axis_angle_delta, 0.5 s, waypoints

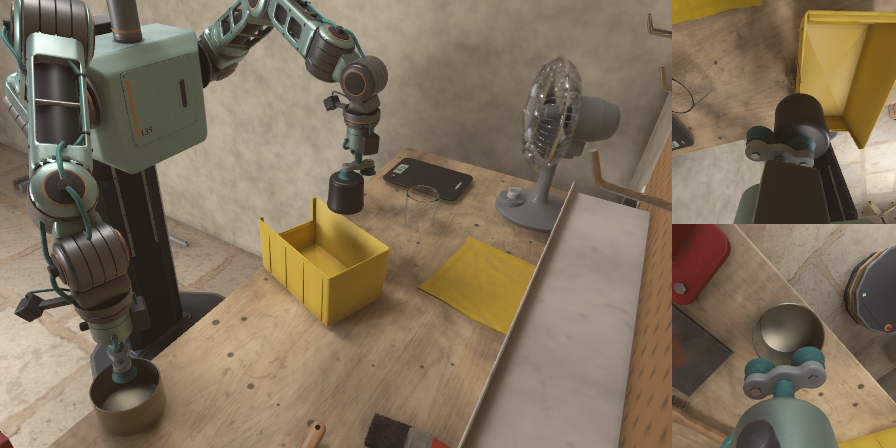R 559 -495 115, -1 0 -100, -87 49 1, 40. L 647 22 219, 1 -1 -100, -54 -84 1, 0. Camera 1047 -749 681, -41 72 -56, 85 52 4

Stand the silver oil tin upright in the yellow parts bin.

right position: 0.0 0.0 -0.2
left position: -7.1 -8.3 -1.4; rotation: 0.65 -0.33 -0.68 2.2
